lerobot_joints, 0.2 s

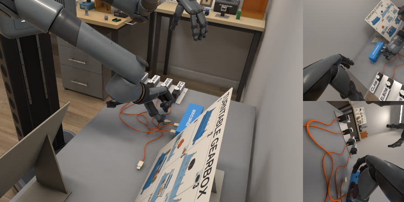R joints 98 19 -118 62 -150 -24 -147, 619 150 36, 52 36 -78, -38 91 17, 12, tips 18 26 108, 26 66 109, 6 44 75, -13 40 66. L joints 8 57 14 133 56 -97 30, 492 354 246, 0 0 -100, -100 0 0, 96, tips 17 13 122, 29 -106 123, 6 -107 125, -18 -107 121. Torso joints 619. Base. Camera 1064 -431 564, -56 62 -55, 71 70 8
{"right_j1.pos": 98.1, "right_j2.pos": 18.6, "right_j3.pos": -117.7, "right_j4.pos": 61.7, "right_j5.pos": -150.0, "right_j6.pos": -23.7, "right_j7.pos": -147.3, "right_grip.pos": 13, "right_thumb_x.pos": 17.6, "right_thumb_y.pos": 26.1, "right_thumb_z.pos": 107.6, "right_index_x.pos": 25.7, "right_index_y.pos": 66.1, "right_index_z.pos": 109.2, "right_middle_x.pos": 5.6, "right_middle_y.pos": 43.6, "right_middle_z.pos": 74.6, "right_ring_x.pos": -13.1, "right_ring_y.pos": 40.2, "right_ring_z.pos": 66.5, "left_j1.pos": 8.2, "left_j2.pos": 57.2, "left_j3.pos": 14.4, "left_j4.pos": 132.7, "left_j5.pos": 55.7, "left_j6.pos": -96.8, "left_j7.pos": 30.2, "left_grip.pos": 100, "left_thumb_x.pos": 16.9, "left_thumb_y.pos": 12.7, "left_thumb_z.pos": 121.9, "left_index_x.pos": 29.1, "left_index_y.pos": -106.0, "left_index_z.pos": 123.5, "left_middle_x.pos": 5.6, "left_middle_y.pos": -106.9, "left_middle_z.pos": 124.6, "left_ring_x.pos": -18.0, "left_ring_y.pos": -107.0, "left_ring_z.pos": 121.0, "t1.pos": 618.9, "forward.pos": 0.0, "left.pos": 0.0, "turn_left.pos": 0.0}

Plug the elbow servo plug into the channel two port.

{"right_j1.pos": 96.5, "right_j2.pos": 15.8, "right_j3.pos": -118.4, "right_j4.pos": 54.4, "right_j5.pos": -154.7, "right_j6.pos": -34.3, "right_j7.pos": -147.6, "right_grip.pos": 13, "right_thumb_x.pos": 17.7, "right_thumb_y.pos": 25.8, "right_thumb_z.pos": 108.0, "right_index_x.pos": 25.6, "right_index_y.pos": 66.1, "right_index_z.pos": 109.2, "right_middle_x.pos": 5.6, "right_middle_y.pos": 43.6, "right_middle_z.pos": 74.7, "right_ring_x.pos": -13.3, "right_ring_y.pos": 40.3, "right_ring_z.pos": 65.8, "left_j1.pos": 8.2, "left_j2.pos": 57.2, "left_j3.pos": 14.3, "left_j4.pos": 132.7, "left_j5.pos": 55.7, "left_j6.pos": -96.8, "left_j7.pos": 30.2, "left_grip.pos": 100, "left_thumb_x.pos": 16.9, "left_thumb_y.pos": 12.7, "left_thumb_z.pos": 121.9, "left_index_x.pos": 29.1, "left_index_y.pos": -106.0, "left_index_z.pos": 123.5, "left_middle_x.pos": 5.6, "left_middle_y.pos": -106.9, "left_middle_z.pos": 124.6, "left_ring_x.pos": -18.0, "left_ring_y.pos": -107.0, "left_ring_z.pos": 121.0, "t1.pos": 618.3, "forward.pos": 0.0, "left.pos": 0.0, "turn_left.pos": 0.0}
